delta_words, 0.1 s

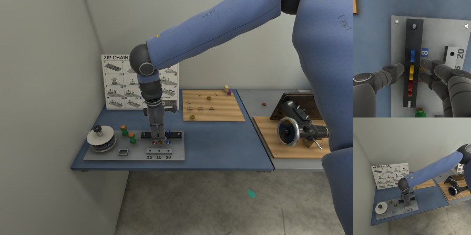R -73 548 482, 7 100 2, 0 2 -100, 30, tips 0 -27 176, 15 25 178, -15 25 178. Base. Head -5 43. Camera 594, 0 68 73, 100 0 0

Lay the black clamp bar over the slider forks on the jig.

R right 2 up 28 away 2 open 5t500498500i500503500m500503500 B500500500 E500501
